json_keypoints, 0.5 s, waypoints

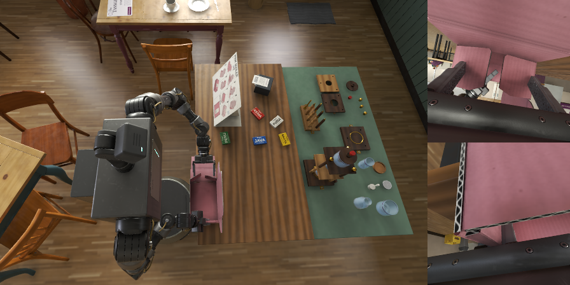R 339 -168 820, 60 -1 -80, 2 100 0, 9. L 331 114 828, -1 -88 -47, 100 -2 1, 110. Base. Camera 308 -255 2249, 6 38 -92, 100 -6 4
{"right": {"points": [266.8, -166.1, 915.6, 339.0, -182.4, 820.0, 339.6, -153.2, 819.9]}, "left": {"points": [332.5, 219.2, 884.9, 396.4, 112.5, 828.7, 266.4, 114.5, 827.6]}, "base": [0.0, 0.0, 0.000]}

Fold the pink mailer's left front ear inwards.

{"right": {"points": [265.2, -166.2, 913.4, 338.9, -176.9, 818.7, 339.0, -156.9, 818.7]}, "left": {"points": [328.4, 160.0, 884.7, 392.5, 53.6, 828.2, 262.5, 55.2, 827.3]}}
